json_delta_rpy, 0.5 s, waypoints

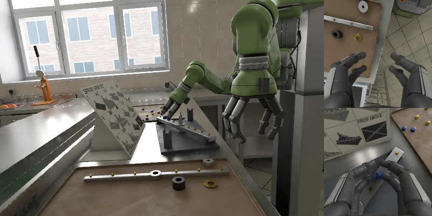R 555 76 82, 58 -20 -79, -34 -94 -1, 7, tips 18 -12 147, 18 11 146, -18 14 146, -18 -12 146. L 343 610 149, 0 0 -100, -98 -18 0, 55, tips 19 36 146, 18 -35 146, -18 -36 146, -18 35 146. Base. Camera 533 1102 327, 4 -98 -20, -100 -3 -7

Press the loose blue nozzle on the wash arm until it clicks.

{"right": {"position": {"x": 0.4, "y": -5.2, "z": 15.6}, "rotation": {"roll": -0.8, "pitch": 0.7, "yaw": -0.5}, "grip": 0.19, "thumb": {"thumb_x": 0.0, "thumb_y": -8.0, "thumb_z": 0.0}, "index": {"index_x": 0.0, "index_y": 9.0, "index_z": 1.0}, "middle": {"middle_x": 0.0, "middle_y": 6.8, "middle_z": -0.1}, "ring": {"ring_x": 0.0, "ring_y": -9.8, "ring_z": 0.7}}, "left": {"position": {"x": 1.6, "y": -0.6, "z": 0.0}, "rotation": {"roll": 0.0, "pitch": -0.1, "yaw": -0.5}, "thumb": {"thumb_x": 0.0, "thumb_y": -0.7, "thumb_z": 0.0}, "index": {"index_x": 0.0, "index_y": -0.2, "index_z": 0.0}, "middle": {"middle_x": 0.0, "middle_y": -0.3, "middle_z": 0.0}, "ring": {"ring_x": 0.0, "ring_y": 0.2, "ring_z": 0.0}}, "base": {"forward": 0.0, "left": 0.2, "turn_left": 0.0}}
